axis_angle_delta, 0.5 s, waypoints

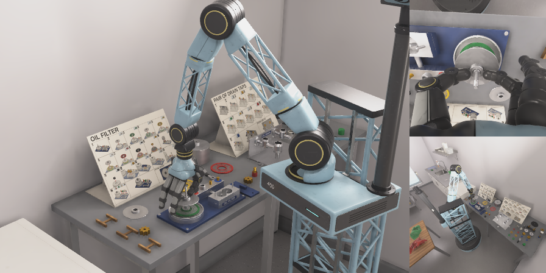R 304 -399 90, -2 -1 -100, 97 26 -2, 23, tips 0 -26 159, 30 95 176, 0 20 160, -30 95 176. Base. Camera 1288 1243 1209, -50 -76 -41, -84 54 1

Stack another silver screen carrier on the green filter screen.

position: 0.0 0.0 -3.2; rotation: -0.64 -0.75 0.19 0.3; gripper: 0.8; thumb: 0.0 1.0 -0.5; index: 0.0 0.0 0.0; middle: 0.0 -1.6 -0.8; ring: 0.0 0.0 0.0
base: 0.0 0.0 0.0
